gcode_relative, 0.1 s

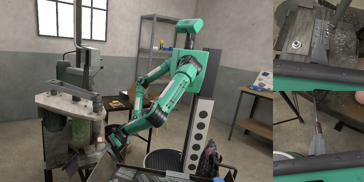R 433 135 51, 21 67 -71, 96 -29 1, 0. L 572 358 109, 65 43 -63, 56 -83 2, 0. Base. Camera 325 1344 836, 6 -96 -27, -99 -9 9

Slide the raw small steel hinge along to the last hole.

T1 G91 G1 X0.4 Y0.0 Z4.4
T2 G91 G1 X2.7 Y1.8 Z-1.6
